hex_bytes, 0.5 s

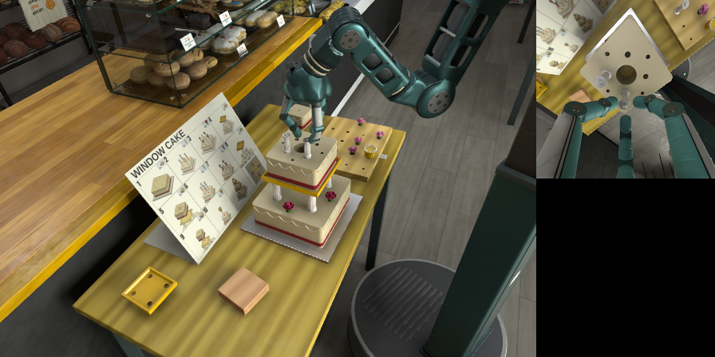R 54 502 737, -1 100 -2, 98 1 -18, 26, tips 0 -21 152, 19 11 153, -18 11 152. Base. Camera 782, -5 65 76, 100 7 0

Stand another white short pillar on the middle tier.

B2187D8287FA8019EFCFA800800800800800800800800800800800800
